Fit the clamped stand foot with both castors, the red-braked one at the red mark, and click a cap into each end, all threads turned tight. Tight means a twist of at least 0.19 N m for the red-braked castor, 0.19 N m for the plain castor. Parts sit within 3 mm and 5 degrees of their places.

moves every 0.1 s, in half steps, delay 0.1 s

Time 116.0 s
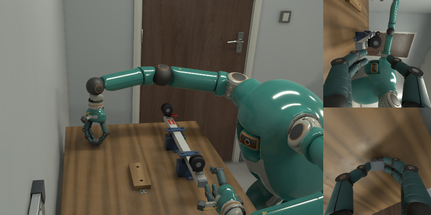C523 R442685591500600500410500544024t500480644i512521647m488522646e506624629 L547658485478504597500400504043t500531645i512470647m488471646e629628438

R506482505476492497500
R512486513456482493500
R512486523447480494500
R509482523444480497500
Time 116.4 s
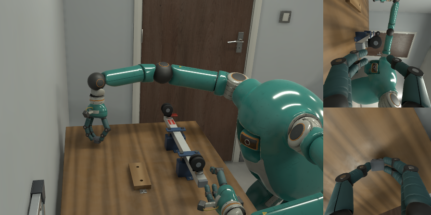C523 R444682592503599483408509537024t500480644i512521647m488522646e507624638 L548658485478504597500400504043t500531645i512470647m488471646e629628438

R506480524443480498500
R506480527445482500500
R512482535445484500500e518530558
R521482542445484502500e526530565
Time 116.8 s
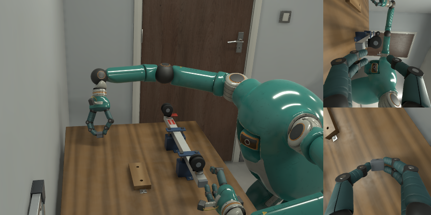C523 R446677596510583445404522516024t500480644i512521647m488522646e510630654 L547658485478504597500400504043t500531645i512470647m488471646e630628438

R541484557446486504500
R560490568451488505500
R573494577458492506500
R581496578465492504500
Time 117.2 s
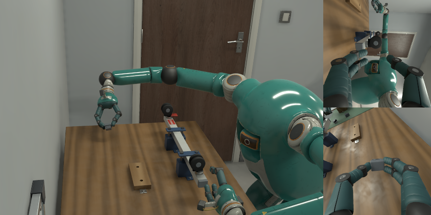C523 R454673608515556418402522497024t500480644i512521647m488522646e518637673 L547658485478504597500400504043t500531645i512470647m488471646e629628438

R573498566473494503500
R560502552480496501500e553504554
R554504547484496500500e549524545
R554504547486498501500e550530543
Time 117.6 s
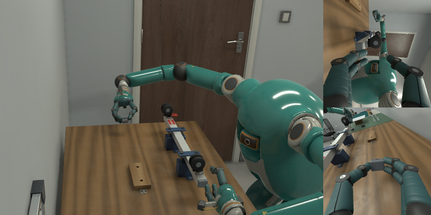C523 R472672623517536408402517488024t500480644i512521647m488522646e535639693 L548658485478504597500400504043t500531645i512470647m488471646e629628438

R556504549486498501500e554528542
R556502549486498501500e557528539
R560506547486498501500e561534537
R566504549485498503500e562534535
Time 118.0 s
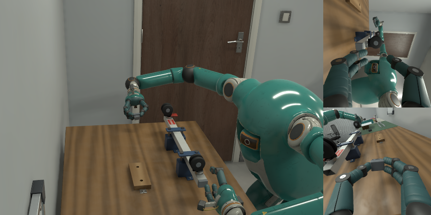C523 R482673632518528406402515486024t500480644i512521647m488522646e544643699 L548658485478504597500400504043t500531645i512470647m488471646e629628438

R572504552482498503500e569540533
R580504548478498504500e583558530
R589504540475498505500e594582520
R581506525475498505500e583588506
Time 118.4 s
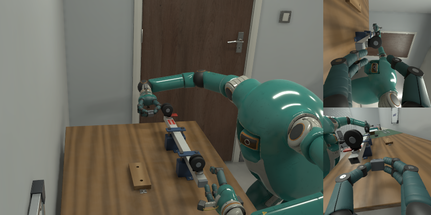C523 R498673643518515403402510483024t500480644i512521647m488522646e561652707 L547658485478504597500400504043t500531645i512470647m488471646e630628438

R559504506479498503500e559574493
R534502495486498501500e532548491
R512500495
Rt500534481m500470486
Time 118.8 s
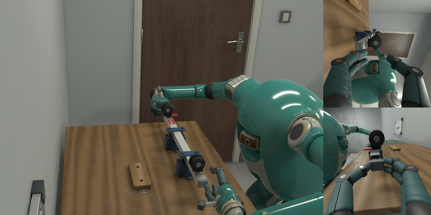C523 R512674645519500402402505482024t500480644i512521647m488522646e576668707 L547658485478504597500400504043t500531645i512470647m488471646e629628438

hold
hold
R504502493499500502500
R507504482500500503500e507520492
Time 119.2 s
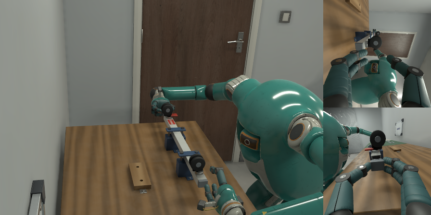C523 R512674645519500402402504481024t500480644i512521647m488522646e576668707 L547658485478504597500400504043t500531645i512470647m488471646e629628438

R508504478500500503500e506524490
R506500481e505520491
R503500484e502520491
R502500489e501518493
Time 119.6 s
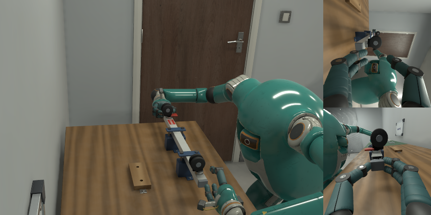C523 R513674641519500402402503481024t500480644i512521647m488522646e577672705 L547658485478504597501400504043t500531645i512470647m488471646e629628438

R502500489e502518491
R503500487e501518490
R504500483e502520489
R504500483e502520489
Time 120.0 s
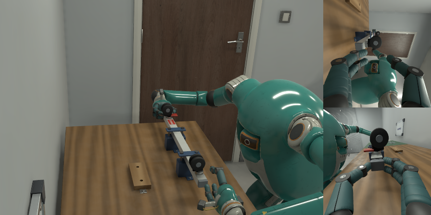C523 R514674638519500402402503481024t500480644i512521647m488522646e577676703 L547658485478504597501400504043t500531645i512470647m488471646e630628438

R503500487e501514493
hold
hold
hold
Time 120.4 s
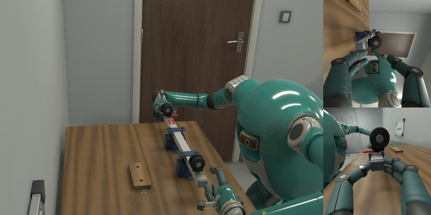C523 R514674636519500402402503481024t500480644i512521647m488522646e578679702 L547658485478504598500400504043t500531645i512470647m488471646e629628438

R502500494
R504500490
R504500483
R505500476
R508500470t500536480i500469486m500471488
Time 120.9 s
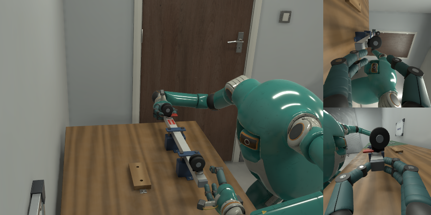C523 R514674636518500402402503482024t500480644i512521646m488521646e578679702 L547658486478504598500400504043t500531645i512470647m488471646e629628438

R508500470
R508500470
R509500468
R508500470
R506500478
R504500490
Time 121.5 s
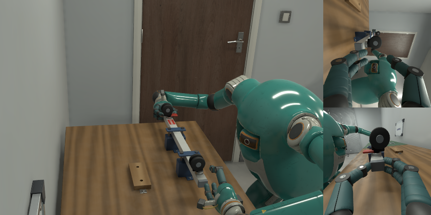C523 R515674635518500402402503482024t500480644i512521646m488522646e578680702 L547658486478504597500400504043t500531645i512470647m488471646e629628438

R501500498
R499500504
R499500504
hold
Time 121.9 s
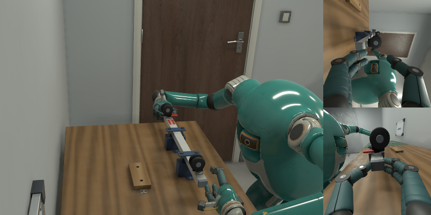C523 R514674636519500402402503481024t500480644i512521646m488522646e578680701 L548658485478504597500400504043t500531645i512470647m488471646e630628438

hold
R499500504t500519492i500483494m500484495
R498502506t500499500i500499500m500499500
R498502511t500499500i500501500m500501500
R497500516t500498500i500503500m500503500
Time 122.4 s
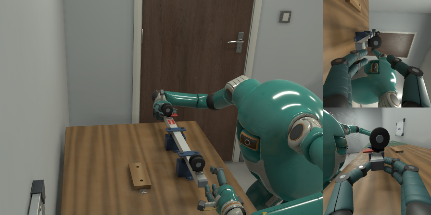C523 R514674636519500402402503481027t500478645i512522647m488523647e577680702 L548658485478504597500400504043t500531645i512470647m488471646e630628438

R494500529t500497499i500503499m500503499
R492500540t500494500i500506499m500506499
R492500549t500493501m500505500
R491500553
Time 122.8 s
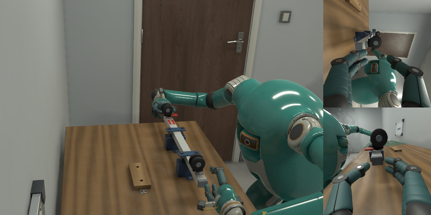C523 R513674643519500402402503481036t500474644i512526646m488527646e577678702 L547658485478504598500400504043t500531645i512470647m488471646e629628438

R490500545
R492500533t500498500
R497500516t500499500
hold
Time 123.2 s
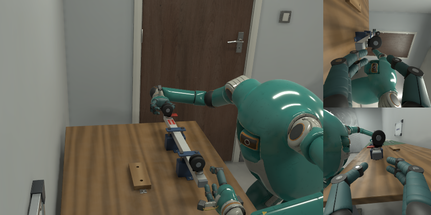C523 R511675652519500402402503481042t500470645i512529646m488529646e575676703 L547658485478504597500400504043t500531645i512470647m488471646e629628438

R500500500
hold
hold
hold
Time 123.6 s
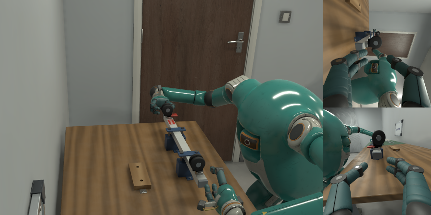C523 R511674652519500402402503481043t500470645i512529646m488529646e575676703 L547658485478504597500400504043t500531645i512470647m488471646e630628438

hold
hold
hold
hold
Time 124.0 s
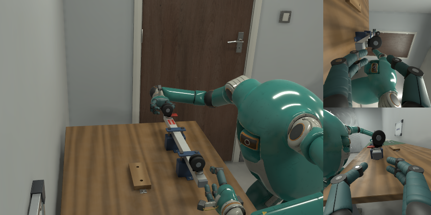C523 R511674652519500402402503481043t500470645i512529646m488529646e575676703 L547658485478504597500400504043t500531645i512470647m488471646e630628438

done
